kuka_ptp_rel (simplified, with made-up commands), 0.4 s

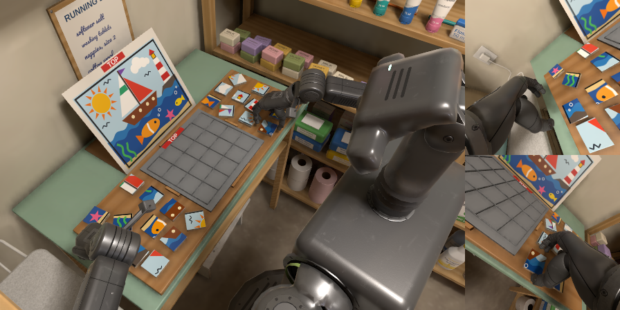R joints 3 60 -10 120 47 -64 22, 405 -329 54, 1 0 -100, 98 20 1, 59, tips 15 10 124, 24 84 125, 6 84 125, -10 40 66, -21 39 59. L joints 74 69 -85 124 45 -69 69, 436 283 114, 0 0 -100, -99 -10 0, 59, tips 15 -10 124, 24 -84 125, 6 -84 125, -10 -40 66, -21 -39 60. Torso joints 346. Base. Camera 17 349 911, 37 -47 -80, -78 -63 1

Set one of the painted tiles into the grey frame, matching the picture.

R: PTP_REL {A1 -0.63, A2 -0.77, A3 -0.64, A4 -0.92, A5 -1.11, A6 1.20, A7 -0.40}
L: GRIP(59.6)
